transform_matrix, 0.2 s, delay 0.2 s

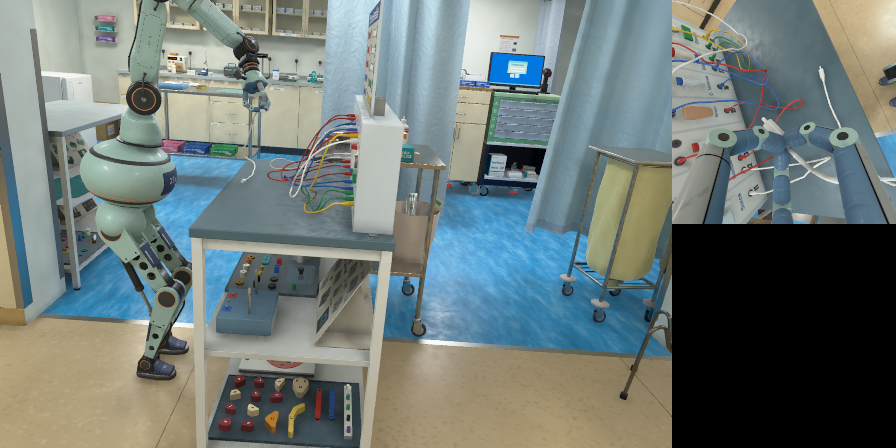R 399 -15 1101, 31 -49 -81, -42 70 -58, 2, tips 0 -7 130, 9 3 134, -10 2 133. Base. Camera 668 -1878 1336, 2 94 -33, 100 1 7
matrix: -0.853 -0.419 0.312 0.399 -0.522 0.698 -0.490 -0.015 -0.013 -0.580 -0.814 1.101; gripper: 0.002; thumb: 0.000 -0.007 0.130; index: 0.009 0.003 0.134; middle: -0.010 0.002 0.133
base: 0.000 0.000 0.000

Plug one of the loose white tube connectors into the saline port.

matrix: -0.620 -0.629 0.470 0.457 -0.784 0.510 -0.354 0.043 -0.017 -0.588 -0.809 1.144; gripper: 0.000; thumb: 0.000 -0.002 0.127; index: -0.006 -0.004 0.122; middle: 0.005 -0.003 0.122
